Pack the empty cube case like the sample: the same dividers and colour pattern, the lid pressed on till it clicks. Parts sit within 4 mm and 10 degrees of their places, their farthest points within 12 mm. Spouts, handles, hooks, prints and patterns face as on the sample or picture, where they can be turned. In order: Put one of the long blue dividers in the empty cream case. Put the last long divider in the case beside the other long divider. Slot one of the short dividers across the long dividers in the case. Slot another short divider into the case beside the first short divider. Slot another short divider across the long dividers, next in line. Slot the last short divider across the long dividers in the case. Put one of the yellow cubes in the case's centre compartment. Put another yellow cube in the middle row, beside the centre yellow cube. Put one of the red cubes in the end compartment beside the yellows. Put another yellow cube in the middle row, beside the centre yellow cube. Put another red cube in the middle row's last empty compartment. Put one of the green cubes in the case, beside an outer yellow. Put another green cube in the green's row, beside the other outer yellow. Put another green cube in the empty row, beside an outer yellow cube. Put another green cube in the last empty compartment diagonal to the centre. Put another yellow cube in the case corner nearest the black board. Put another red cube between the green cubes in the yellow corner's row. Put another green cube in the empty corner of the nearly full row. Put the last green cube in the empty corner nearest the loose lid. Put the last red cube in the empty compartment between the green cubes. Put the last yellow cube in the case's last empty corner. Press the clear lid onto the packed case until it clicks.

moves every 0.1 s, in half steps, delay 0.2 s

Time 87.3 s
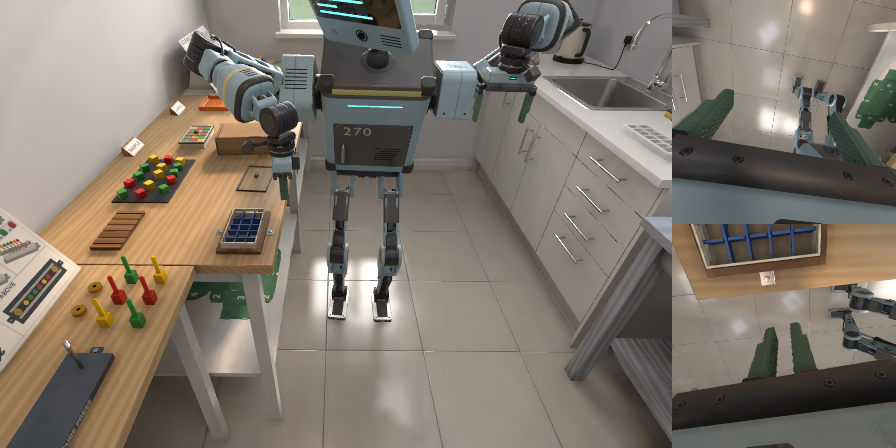C537 R466638472500600500488500599016e413561522 L607593496500600499400500506110e657544555

hold
hold
R491500509500502500500
R479502516
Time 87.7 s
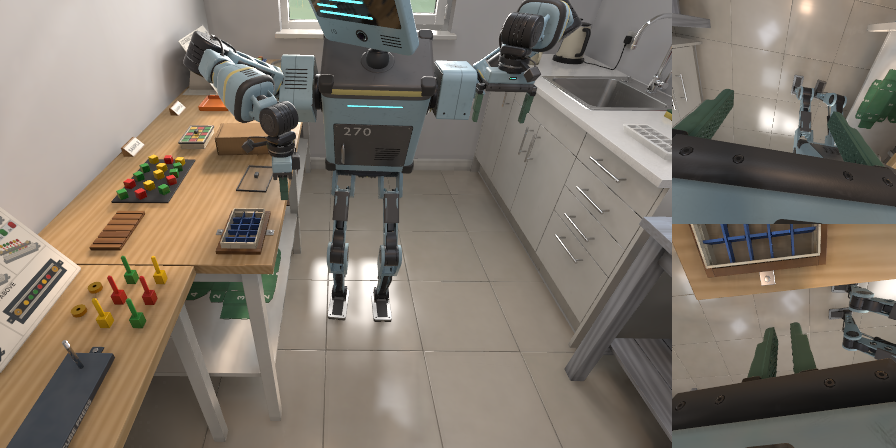C537 R466638472500600500488500599016e413561522 L607593496500600499400500506110e657544555

R460502527500506500500
R445502538500508500503
R429502551500510500500
R416502560500512500500
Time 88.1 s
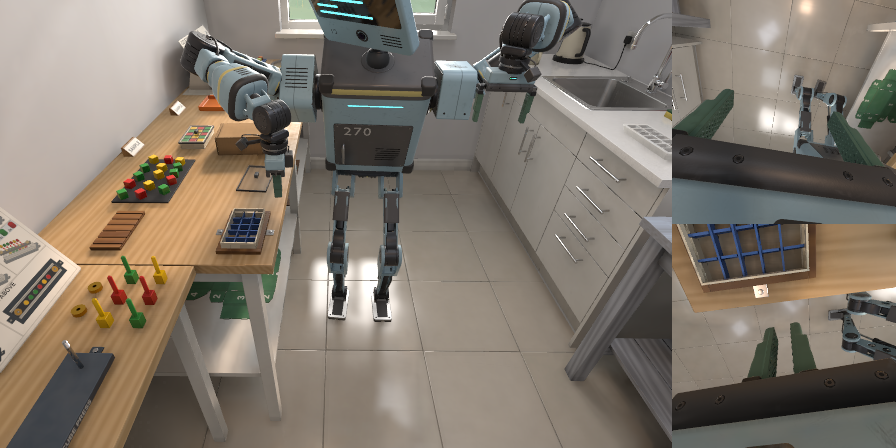C537 R460638476500600500491500600016e409562526 L607593496500600499400500506110e657545555

R410504565500514502500e433556595
R409504567502514502500
R409504567502514500500
R411504567502514500504
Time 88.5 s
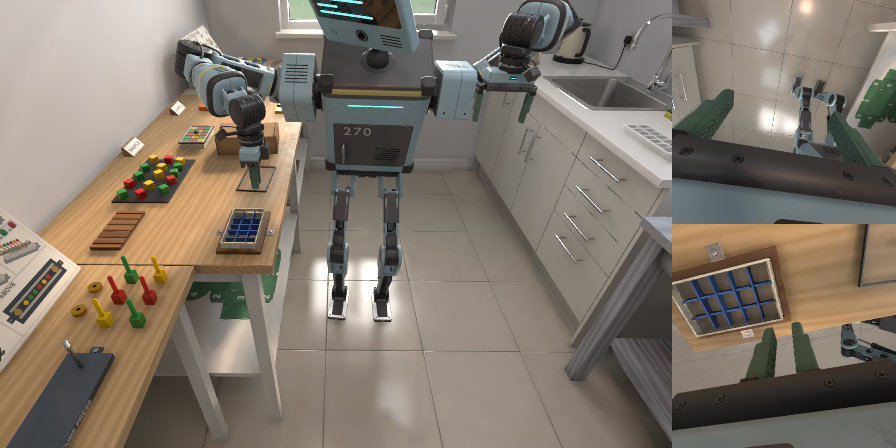C537 R442639489500600500500500600019e395570545 L607593496500600499400500506110e657545555

R411506567502514502500
R411506567502514502500
R411504567502512500500e507646570
R413504566502512500500e517606569
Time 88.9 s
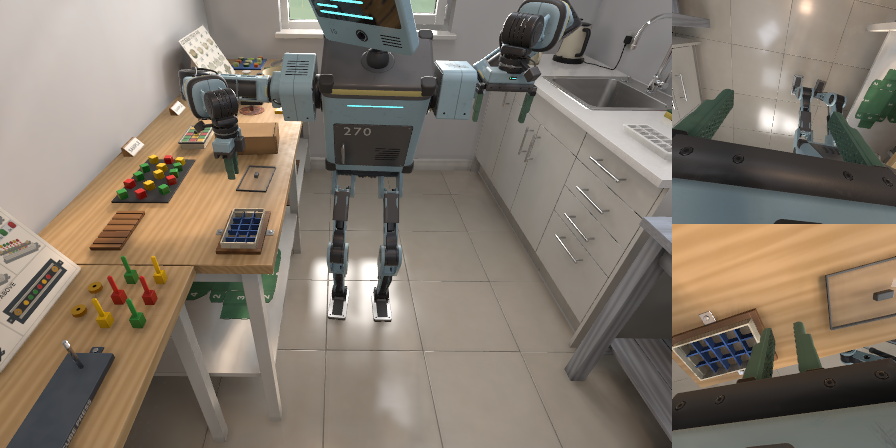C537 R423640503501600499510500599023e385594567 L607593496500600499400500506110e657545555

R416506564502512502500e517554571
R418504560502512502503e515518571
R416504560502512502500e515504571
R412502562500514502500e517496571
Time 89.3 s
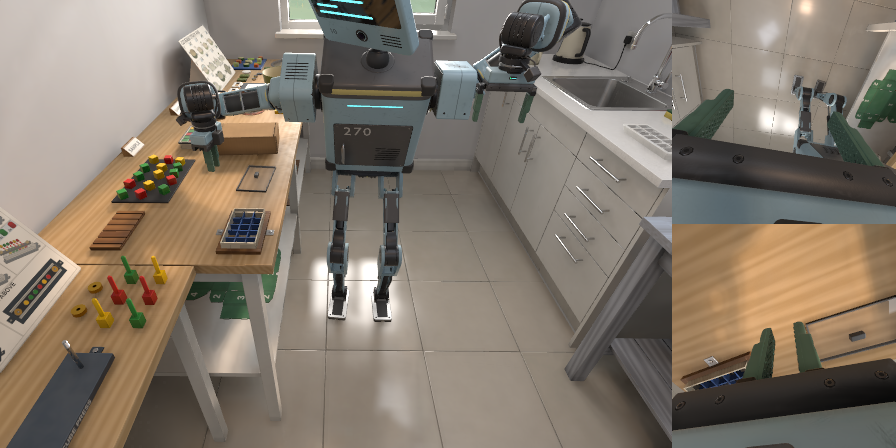C537 R404642516501600499520500598023e388618583 L607593496500600499400500506110e657545555

R410504565500514502500e519494565
R410504565502512500503e518486561
R410504565502512500500e518476559
R410506565500514502500e516462551
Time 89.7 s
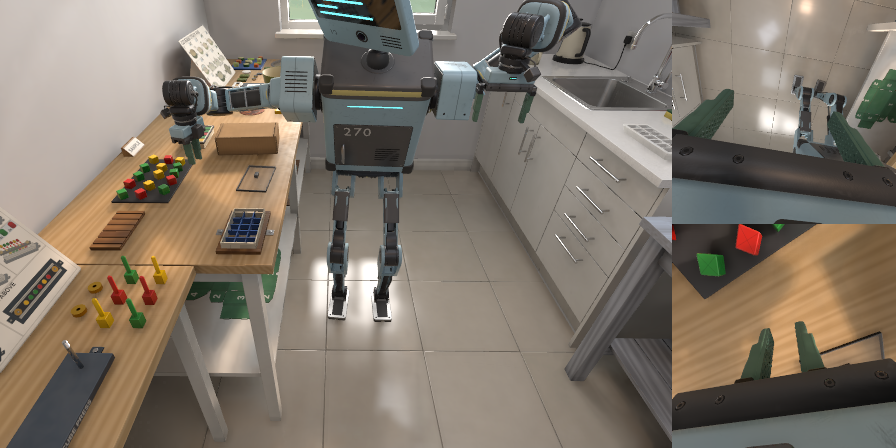C537 R385642530501600499530500595029e392619598 L607593496500600499400500506110e657545555

R412506564500514502500e516454549
R410504565500514502500e513466535
R410502565500512502500e507484518
R412504564500512500504e505494510
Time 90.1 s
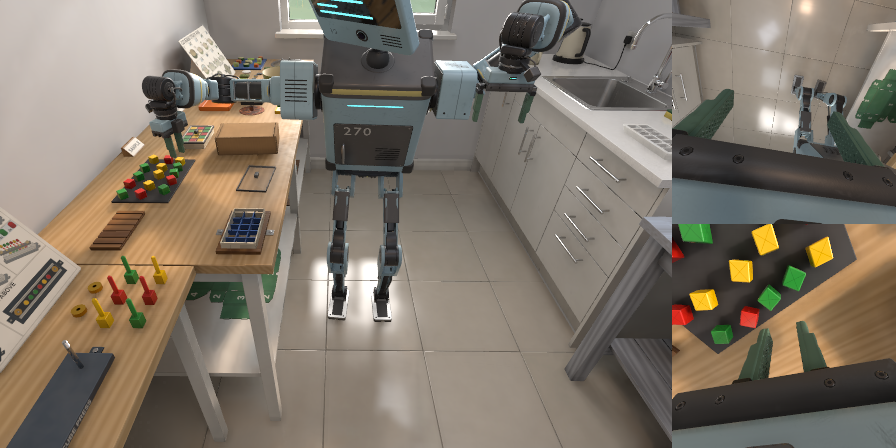C537 R365643544501600500539500592029e395611610 L607593496500600499400500506110e657544555

R412506562500514500500
R412506562500514502500
R422506556500512502500
R435506547500510500500
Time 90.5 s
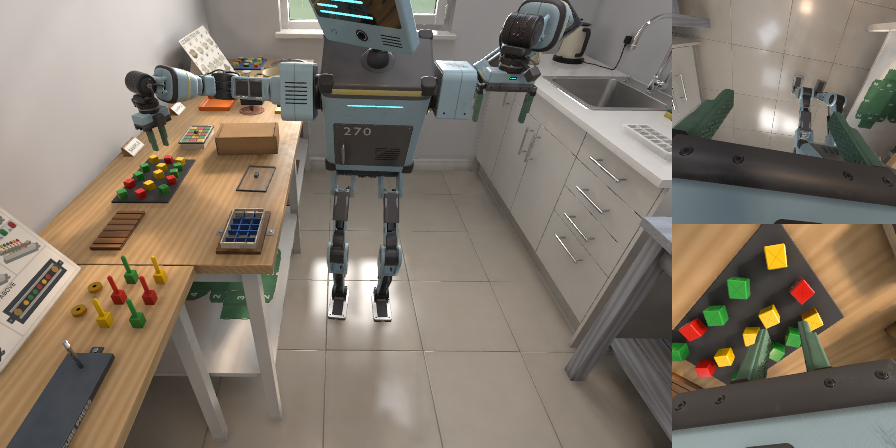C537 R346644558501600500548500587033e396609612 L607593496500600499400500506110e657544555

R456510529500506500500
R479516514
R494514502
hold
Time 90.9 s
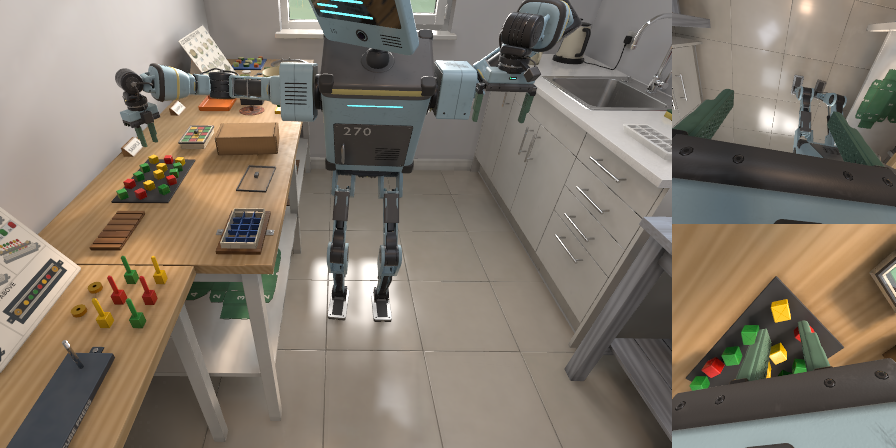C537 R333646567501600499554500584033e395607609 L607593496500600499400500506110e657544555

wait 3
R500500498
hold
R500500498
hold
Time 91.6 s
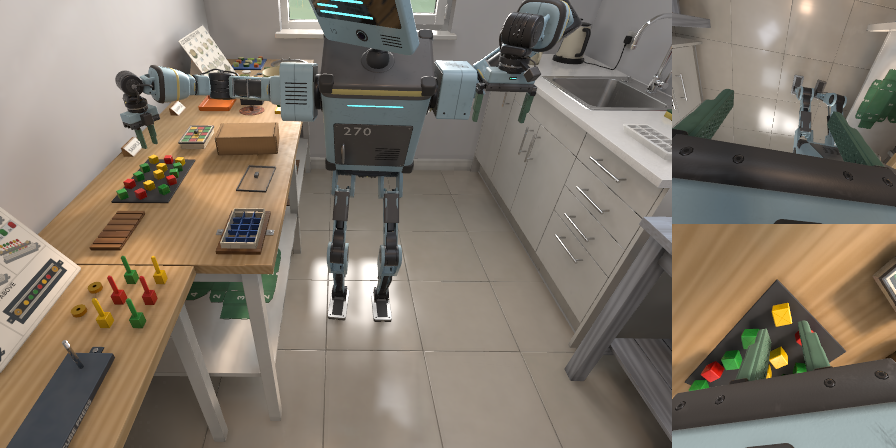C537 R333647567500600500554500584033e395607609 L607593496500600499400500506110e657544555

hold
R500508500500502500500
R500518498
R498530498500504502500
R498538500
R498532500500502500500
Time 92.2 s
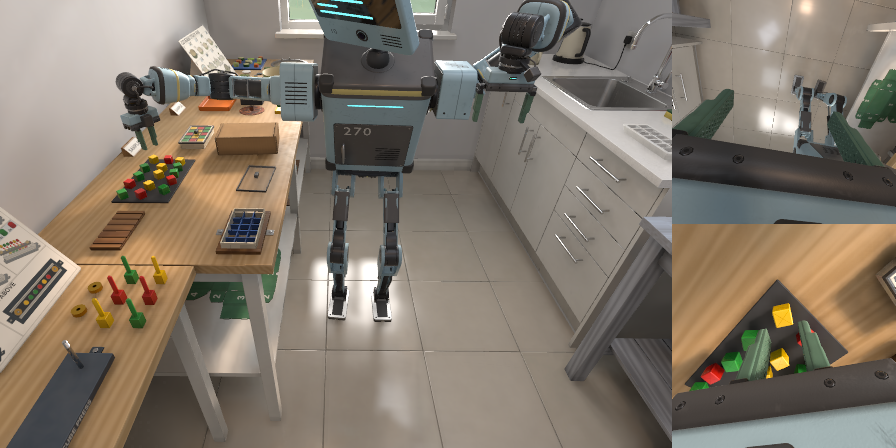C537 R333649567501600500554500584033e395608609 L607593496500600499400500506110e657544555

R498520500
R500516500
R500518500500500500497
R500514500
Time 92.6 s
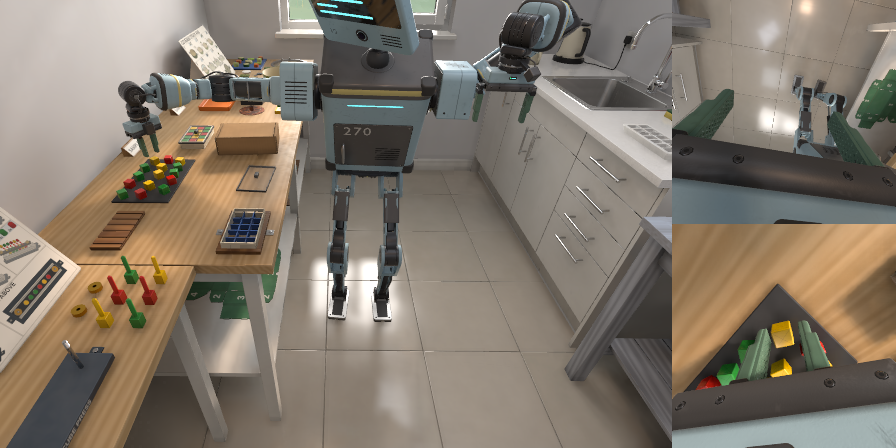C537 R333656567500600500556500583033e395609610 L607593496500600499400500506110e657544555

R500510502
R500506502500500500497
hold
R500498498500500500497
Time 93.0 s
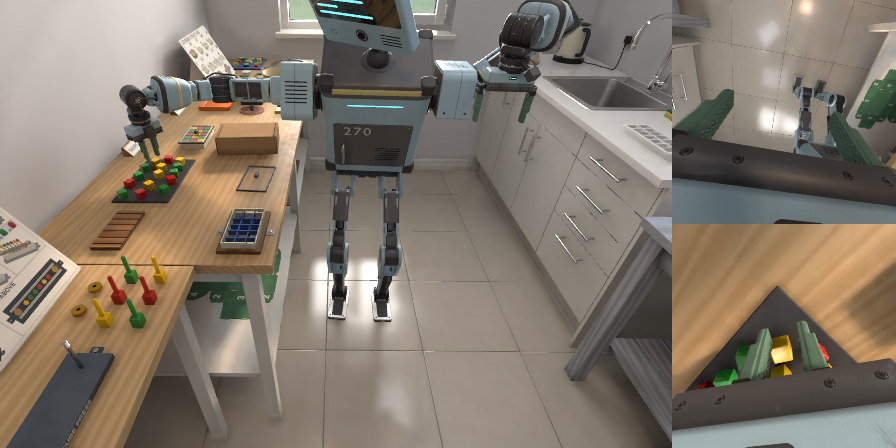C537 R333659567500600500556500583030e395610610 L607593496500600499400500506110e657544555

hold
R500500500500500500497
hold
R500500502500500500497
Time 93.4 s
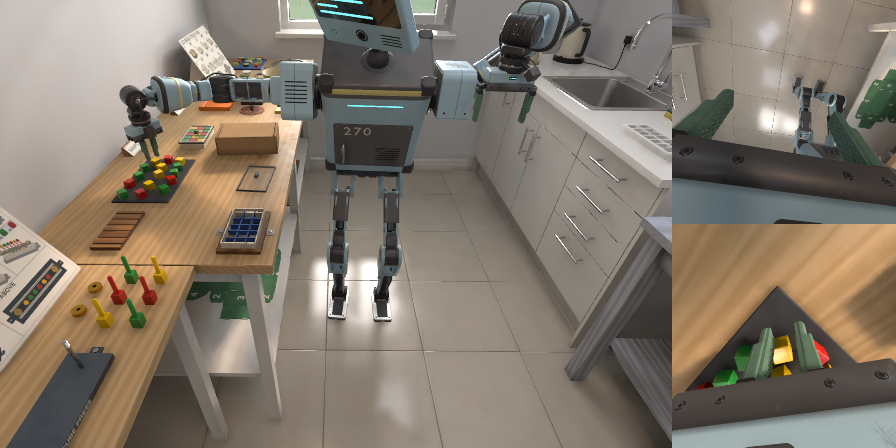C537 R333659567500600500556500583024e395610610 L607593496500600499400500506110e657544555

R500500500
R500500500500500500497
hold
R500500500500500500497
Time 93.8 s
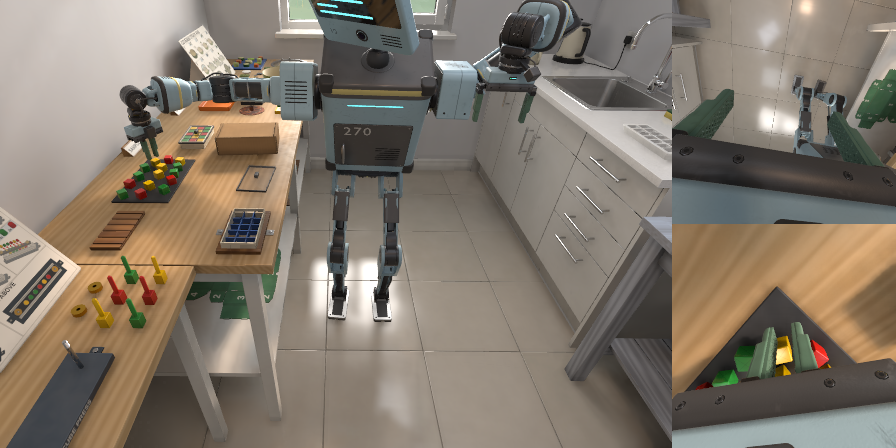C537 R333659567500600500556500583018e395610610 L607593496500600499400500506110e657544555

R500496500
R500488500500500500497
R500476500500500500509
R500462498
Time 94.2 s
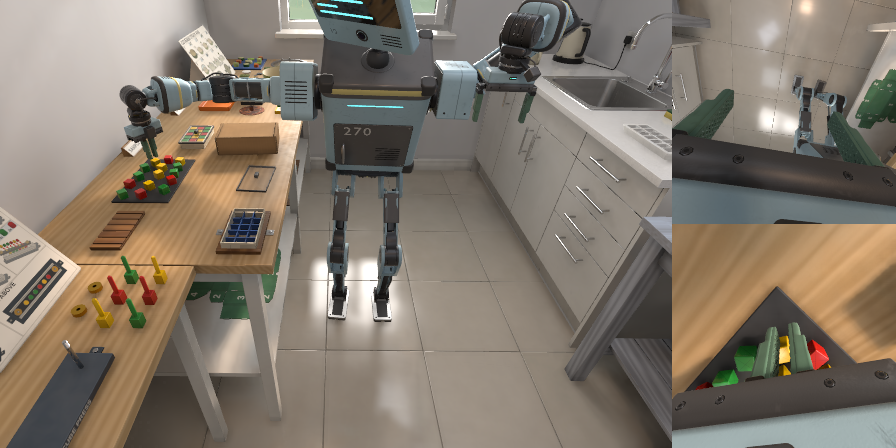C537 R333659567500600500556500583012e395610610 L607593496500600499400500506110e657544555

R500458498500500500521
R502468500
R500480500
hold
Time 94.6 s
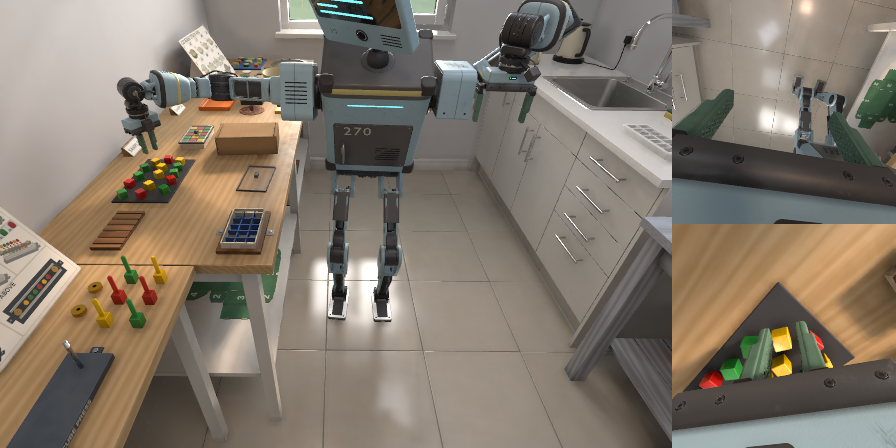C537 R333652567500600500556500583034e395608609 L607593496500600499400500506110e657544555

hold
hold
hold
R502500500500504500500
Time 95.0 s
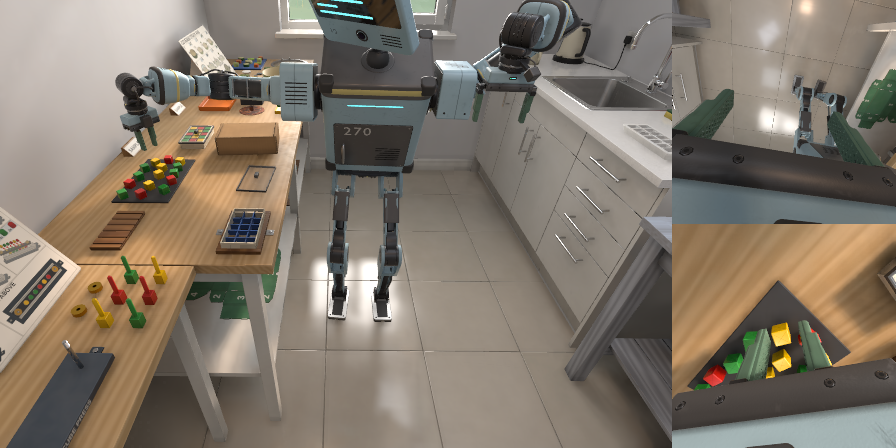C537 R333649567500600500556500583034e395608609 L607593496500600499400500506110e657544555

R502500498500510500500
R502502498500520500500
R502504496502528500500
R504504496502532500500
R504502494500534502500
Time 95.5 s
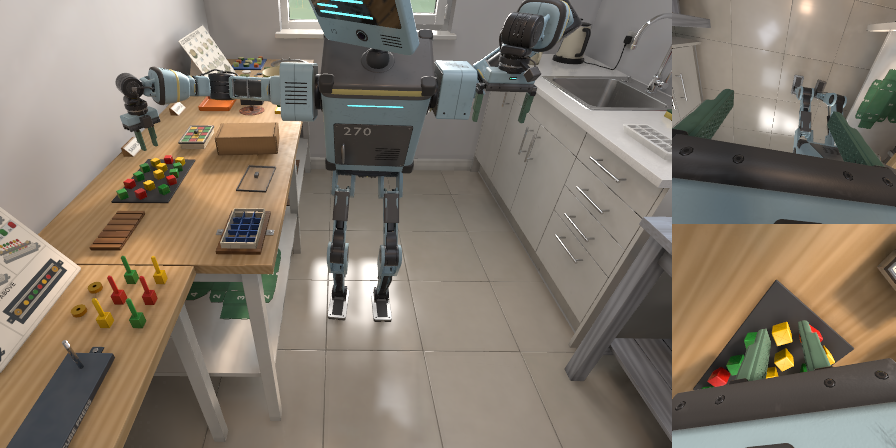C537 R333649567500600500562500578034e395608609 L607593496500600499400500506110e657544555

R504502496500536502500
R504502496500536500500
R504504496500536500500
R504504494500536500500
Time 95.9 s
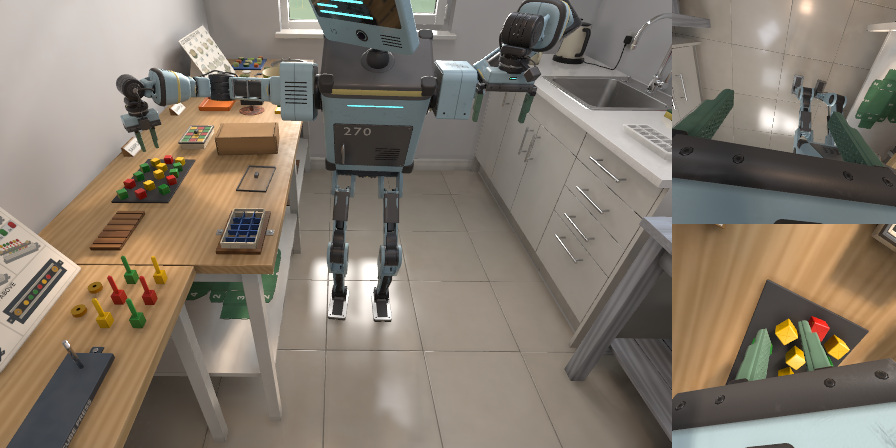C537 R334650565500600500580500560034e395609609 L607593496500600499400500506110e657544555

R502504496500536500500
R502502494500536500500
R504502494500536500500
R504502496500536502500
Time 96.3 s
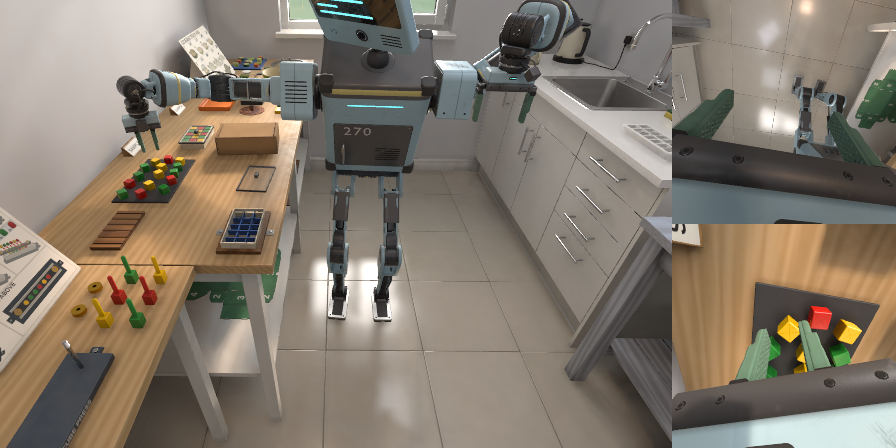C537 R334651564500600500594500535034e395609609 L607593496500600499400500506110e657544555

R504504496500538502500
R504504496500538500500
R504502496500536500500
R504502494500536500500
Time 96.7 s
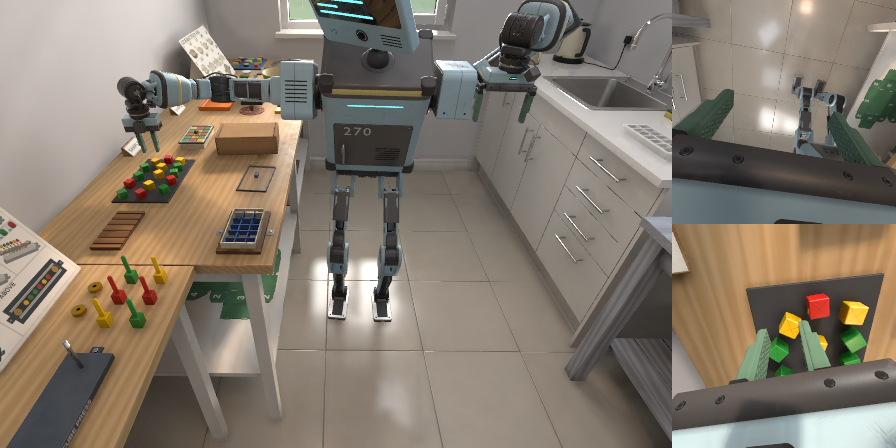C537 R335651563500600500600500508034e395610609 L607593496500600499400500506110e657544555

R504504494500536500500
R504506496500536500500
R504506496500536500500
R504506496500536500500
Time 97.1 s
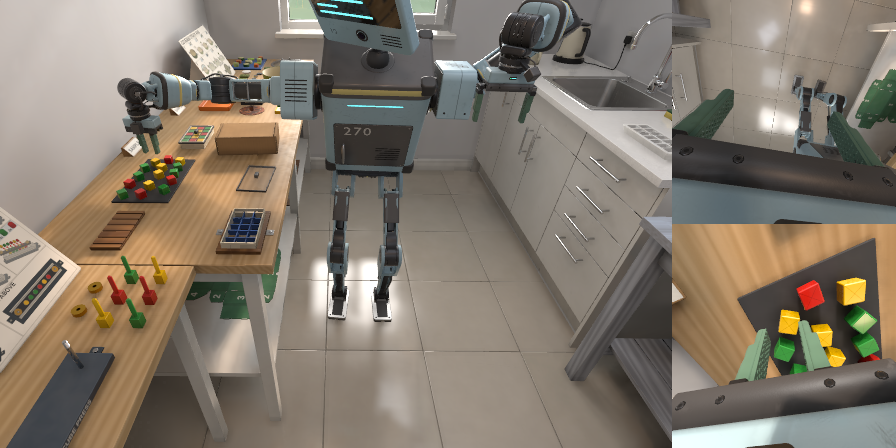C537 R336652562500600500598500480034e395611608 L607593496500600499400500506110e657544555

R504508496502532500500
R502512496502528500500
R502514496500520500500
R500514498500510502500
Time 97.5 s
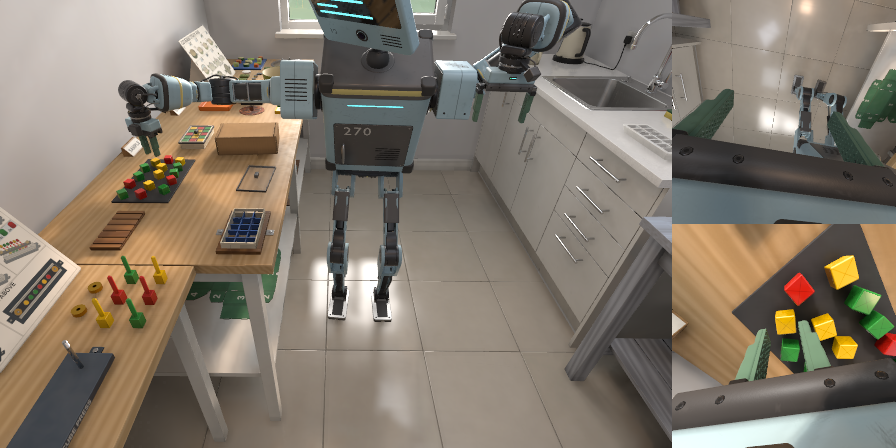C537 R337654561500600500589500455034e395612608 L607593496500600499400500506110e657544555

R500518502
R500520502500500500497
R500516500
R500510500
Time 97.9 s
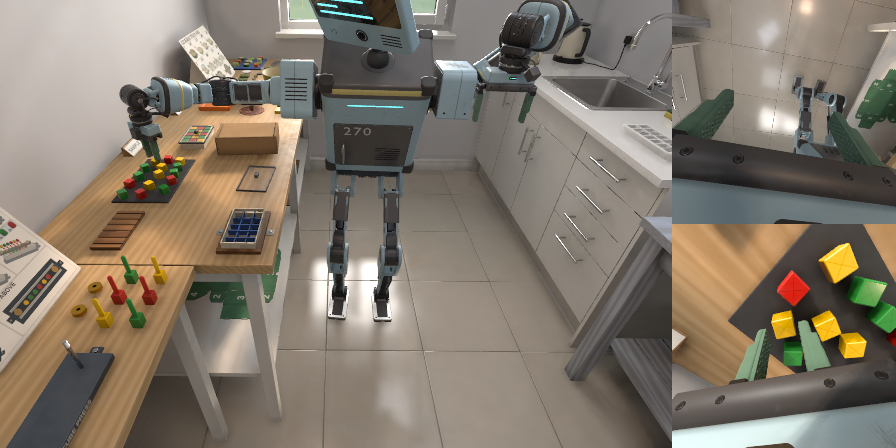C537 R337657561500600500584500446034e395613608 L607593496500600499400500506110e657544555

R500504500500500500497
hold
R500500500500500500497
hold
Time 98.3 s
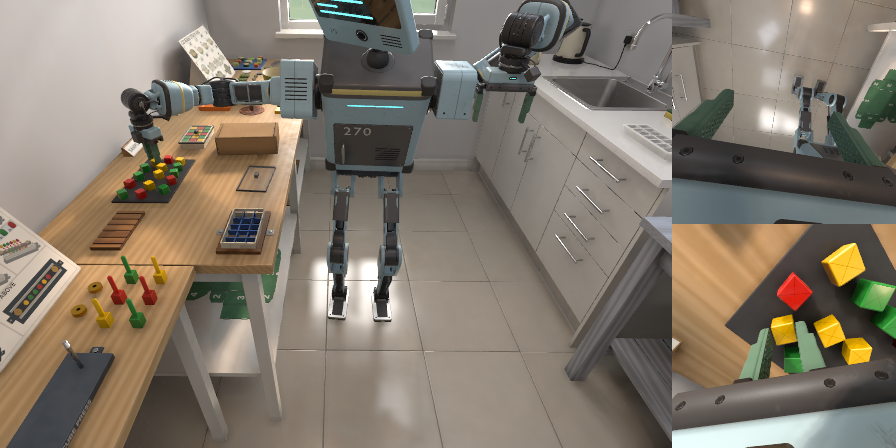C537 R337659561500600500584500447028e395614609 L607593496500600499400500506110e657544555

R500500500500500500497
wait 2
R500490500
R500476500
R504456496
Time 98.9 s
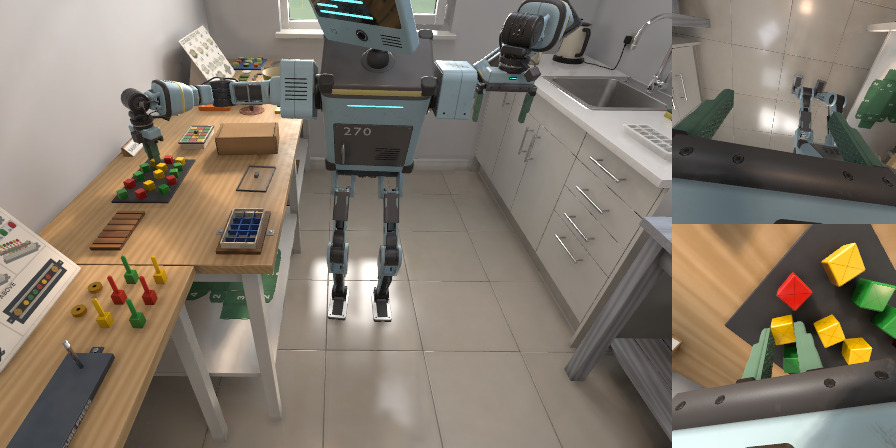C537 R337659561500600500584500446024e395614609 L607593496500600499400500506110e657544555

R513440487500498500500
R535446463502494502500e498482500
R558462442504490504500e496480498
R573478429504488504500e493482492
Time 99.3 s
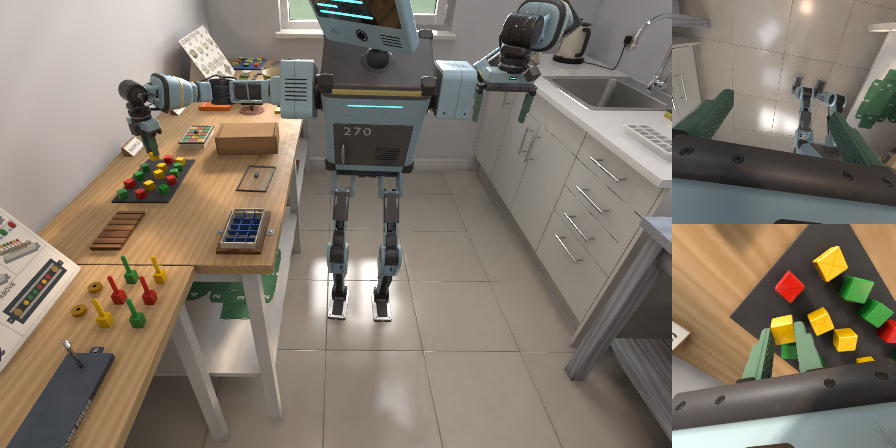C537 R338650560500600500585500447024e395612608 L607593496500600499400500506110e657544555

R577492426504488504500e491494483
R577498426504488504500e488494477
R577500424504488502500
R577500424506488502500
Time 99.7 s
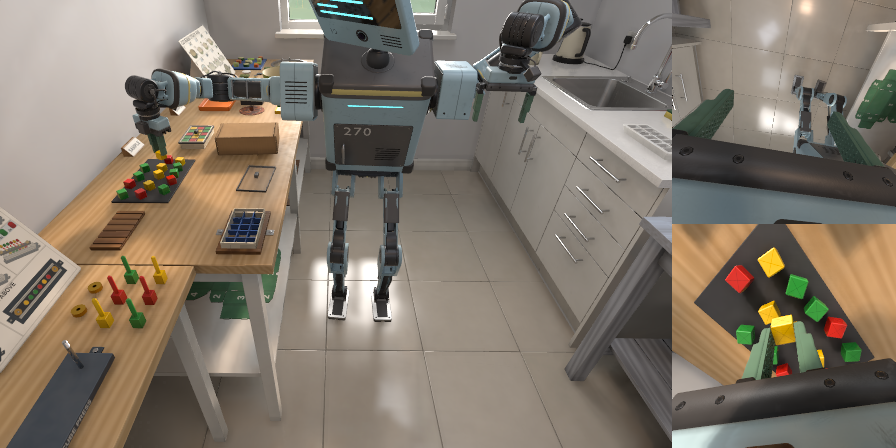C537 R353645545496600503589505454024e393609607 L607593496500600499400500506110e657544555

R577500424506488504500
R579500424504488504500
R579500424504488502500
R577500424504488502500
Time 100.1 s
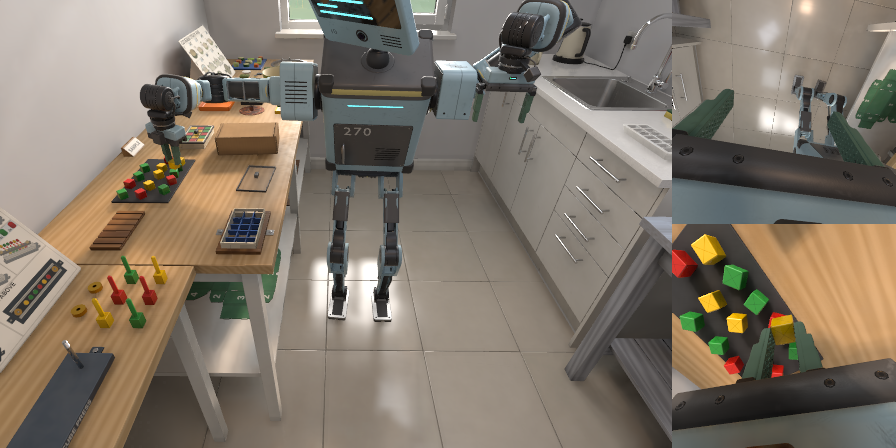C537 R370645529493599507592509463024e390607598 L607593496500600499400500506110e657544555

R577500424506488504500
R577500424506488504500
R577500424504488502500
R577500426504488502500
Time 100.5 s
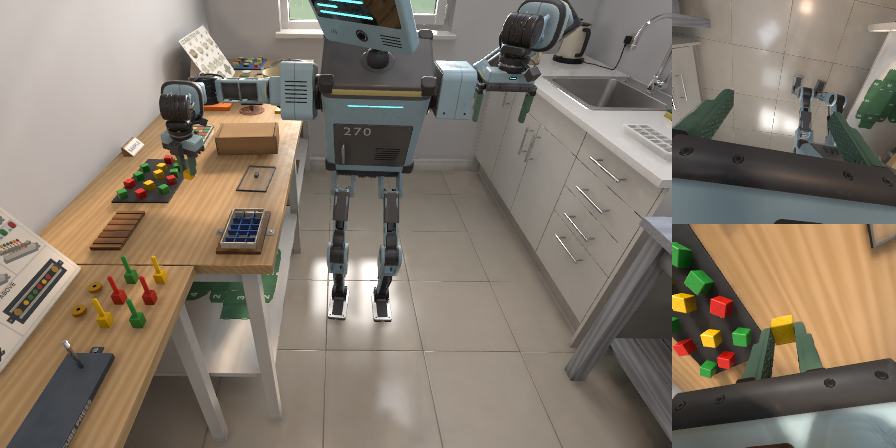C537 R387645513490599511595513472024e386602582 L607593496500600499400500506110e657544555

R579500426506486502500
R579500424506486502500
R577500424506488504500e526462394
R577498424506488504500e534464393
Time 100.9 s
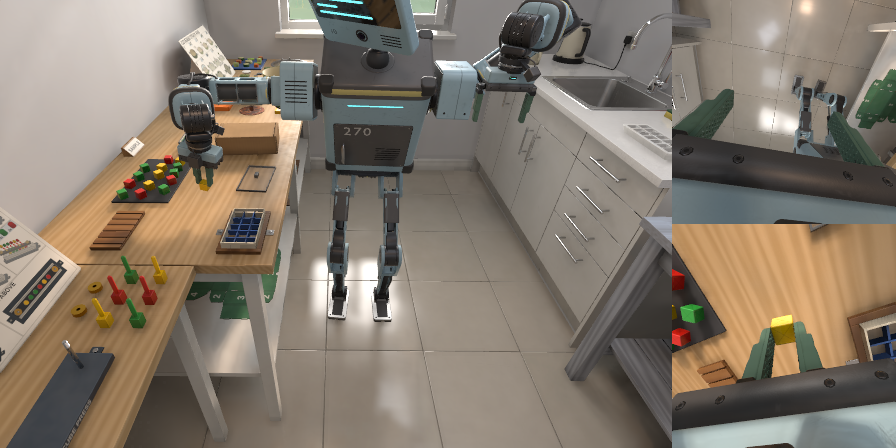C537 R404645497487598514597515482024e386596560 L607593496500600499400500506110e657544555

R579498424504488502500e543466397
R577502426504488502500e551462402
R575500426504488502500
R566504437506490502500
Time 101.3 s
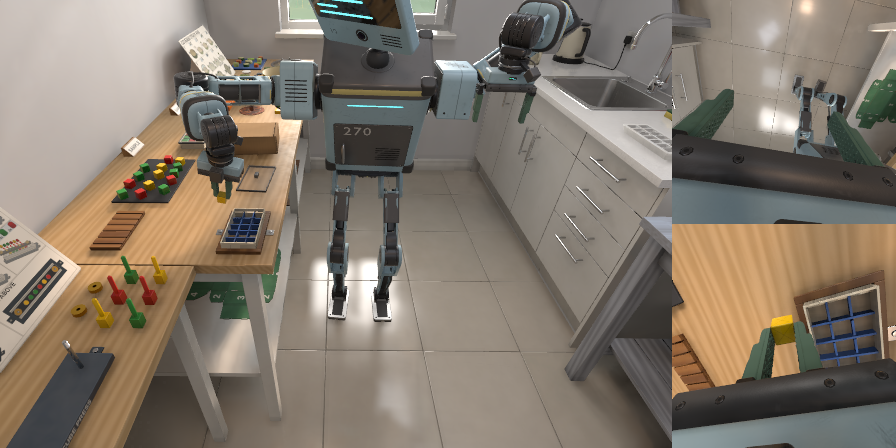C537 R422645480483597518598518492024e393589537 L607594496500600499400500506110e657545555

R553510450504492502500
R530516472
R511520489
R502512498500500498500
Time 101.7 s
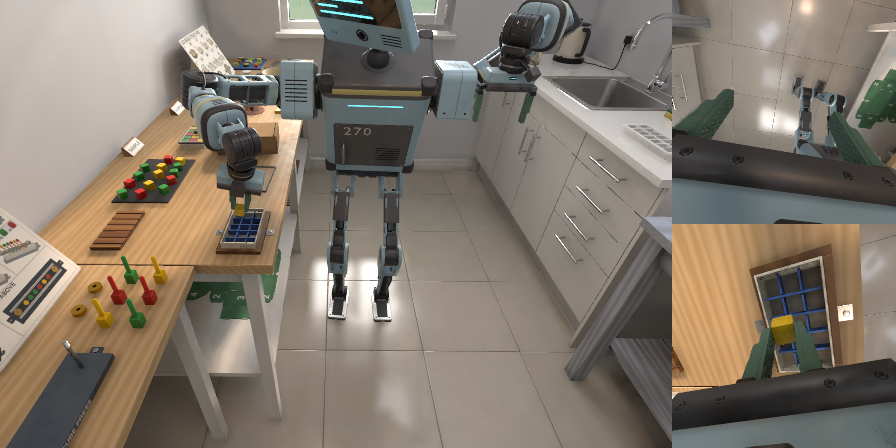C537 R436646466480596520598520500024e405584519 L607593496500600499400500506110e657544555

R500504500
hold
hold
hold
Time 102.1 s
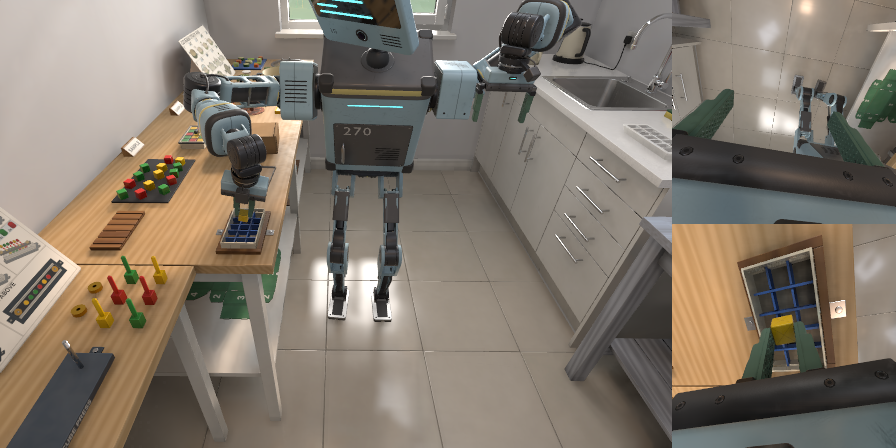C537 R437648465481596520598519501024e407584517 L607593496500600499400500506110e657544555

hold
hold
R500500502
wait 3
R495512484502500500500
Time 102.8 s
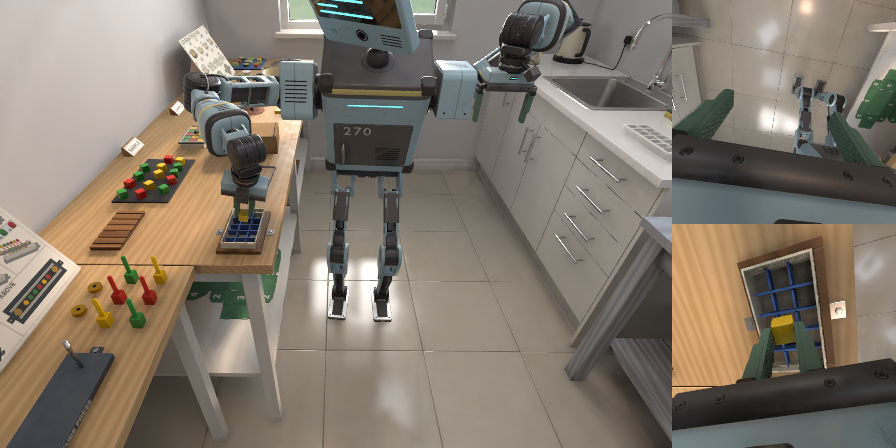C537 R437649465481596520598519501024e407584517 L607593496500600499400500506110e657544555

R494524470
R496528478502500500500
R499520492
R498514502
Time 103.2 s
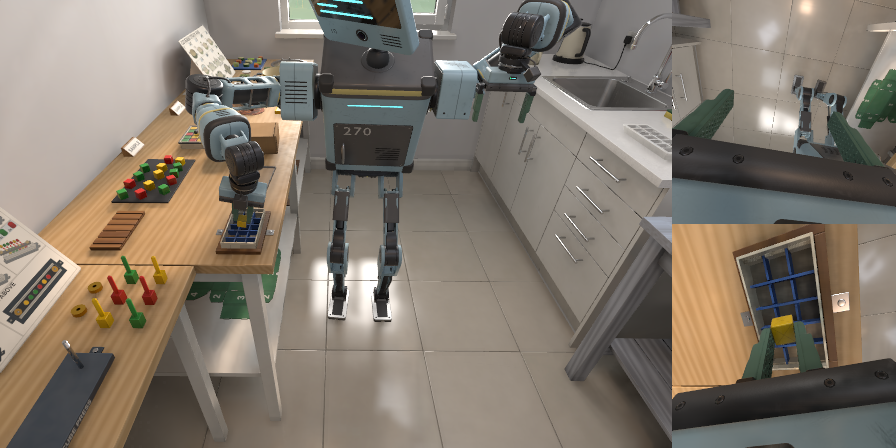C537 R437652461481596521598519501024e409585515 L607593496500600499400500506110e657544555

R500512504
R502510498
R506506494
R504510496491500493500e487510513
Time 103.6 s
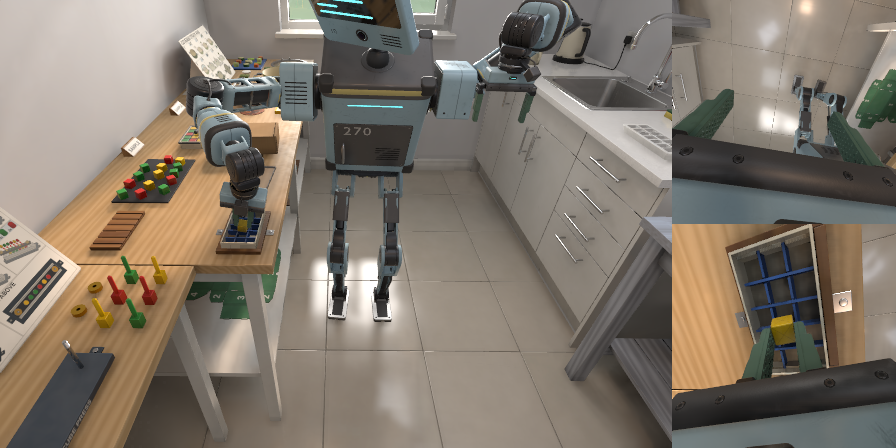C537 R437655461481596521598519501024e409587514 L607593496500600499400500506110e657544555

R498514502483500483500e465516537
R492520507476500478500
R492526507476498476500
R494526506483498481500e467506542
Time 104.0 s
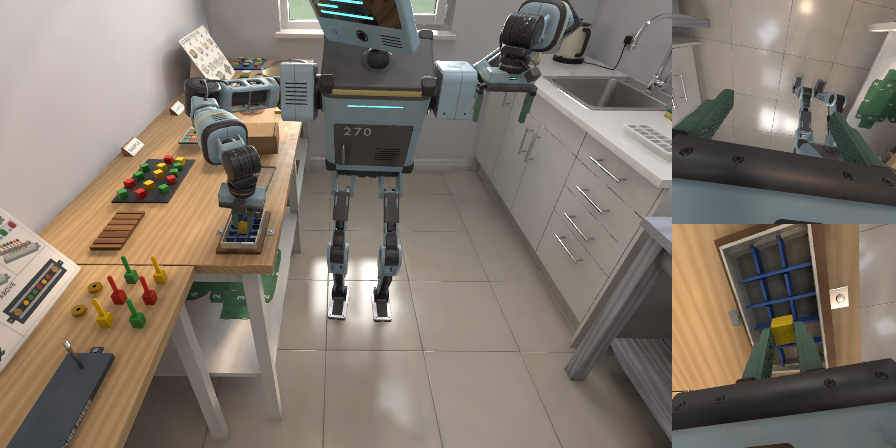C537 R437656461489598513599512499025e406588517 L607593496500600499400500506110e657545555

R496524506491500491507e484500523
hold
R496514502
hold
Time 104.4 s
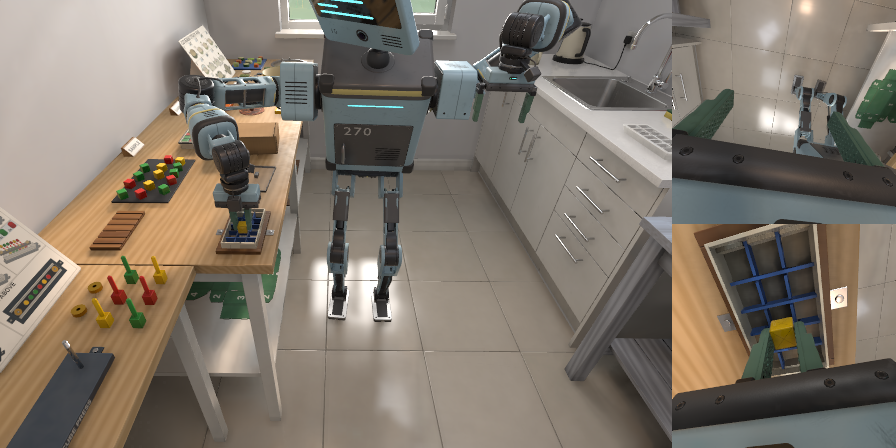C537 R436658462500600501600500499025e399589526 L607593496500600499400500506110e657545555

hold
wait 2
R496502502
R496496502
R498492504504500506500
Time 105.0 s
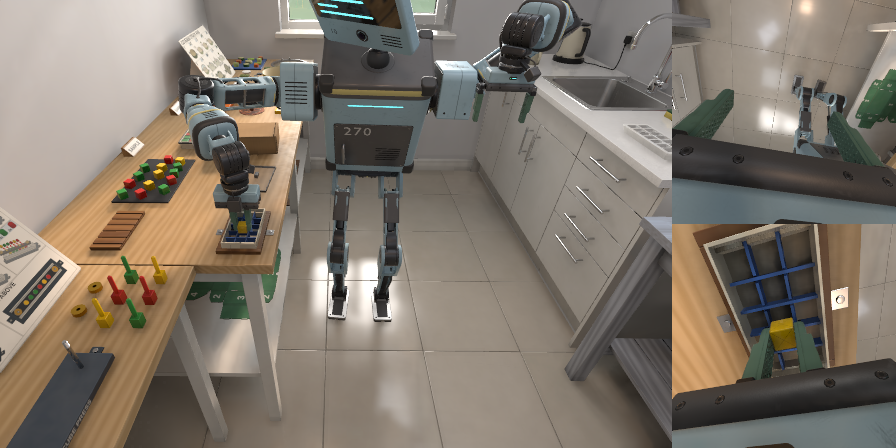C537 R436658462500600502600500499024e399589526 L607593496500600499400500506110e657545555

R500488506511500511500
R503488508515500517500
R503490510518500521500
R503492510515500519500
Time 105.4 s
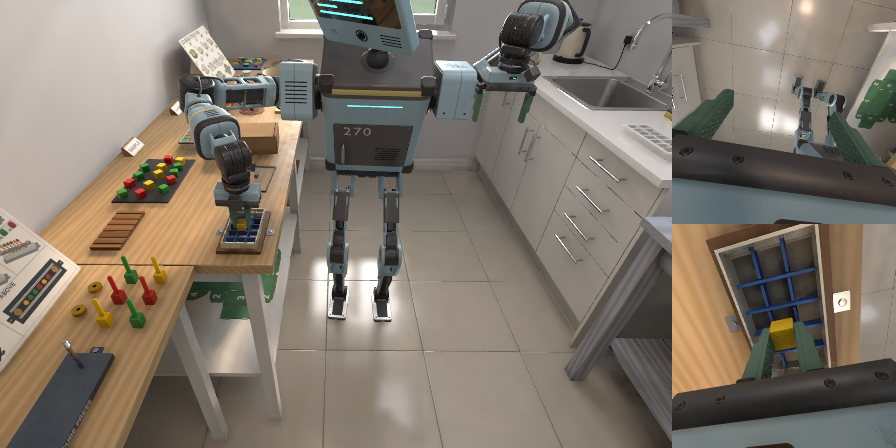C537 R436657463494600507600506499024e400588524 L607593496500600499400500506110e657544555

R503494508513500515500
R500496506509500509500
R500498504506500506500
R500504502
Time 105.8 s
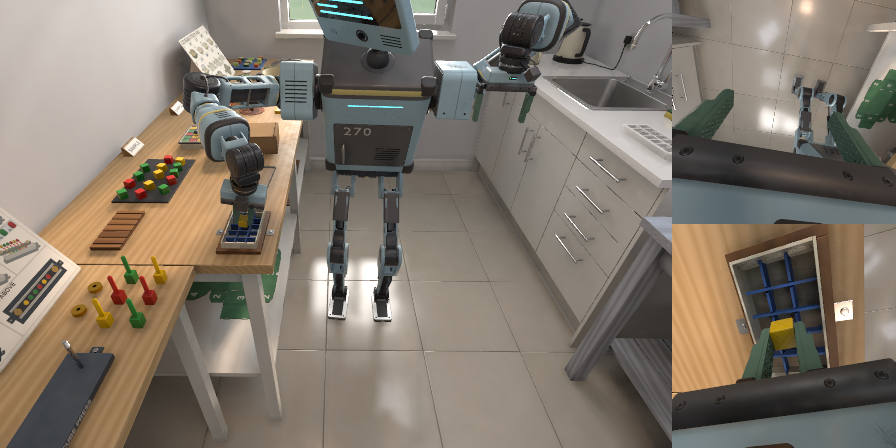C537 R436655465482597518598518501024e406585518 L607593496500600499400500506110e657544555

R500508500
R498512502
R500512502
R504508498
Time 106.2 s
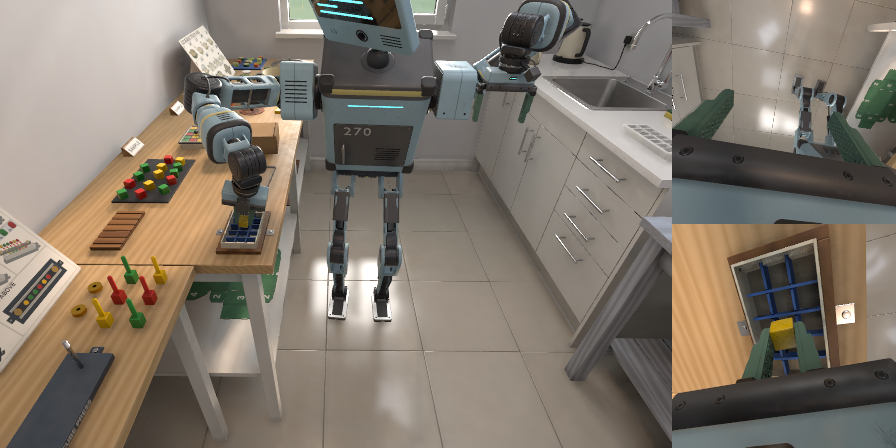C537 R436656465480596520598520501024e407585516 L607593496500600499400500506110e657544555

R506506494498500498500
R504508496491500493500
R500512500483500483500
R496512502476500478500
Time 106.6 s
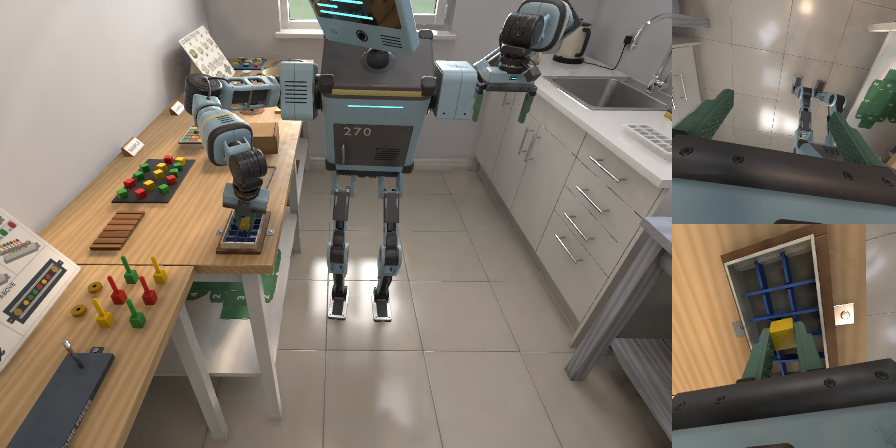C537 R437658465481596519598519501024e407586516 L607593496500600499400500506110e657544555

R496508504476500478500
R496504504483500483500
R498502502489500489500e480516526
hold
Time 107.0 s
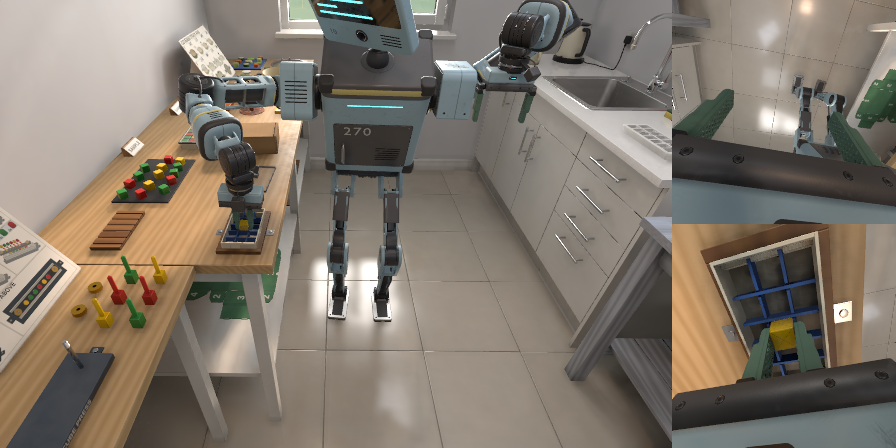C537 R436660465496600503600504499024e400588525 L607593496500600499400500506110e657545555

hold
hold
R500500500500500500510
hold
hold
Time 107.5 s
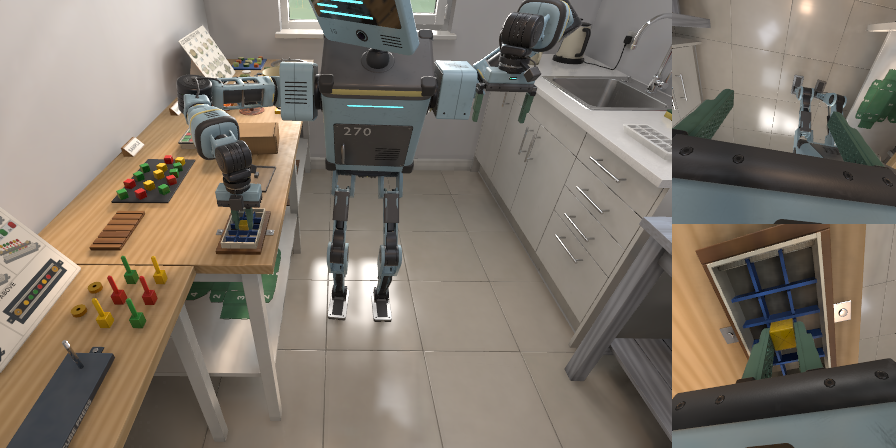C537 R436660465500600499600500499024e397590529 L607593496500600499400500506110e657544555

hold
hold
R500490500
R498478502
R494458506
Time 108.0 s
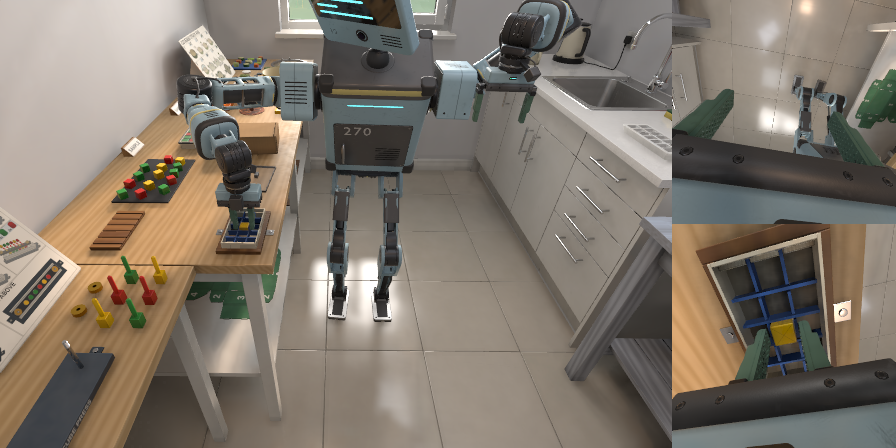C537 R436660465500600499600500499034e397590529 L607593496500600499400500506110e657544555

R487442517
R469442540500502500500
R448454564502504500500
R435472579502504500500
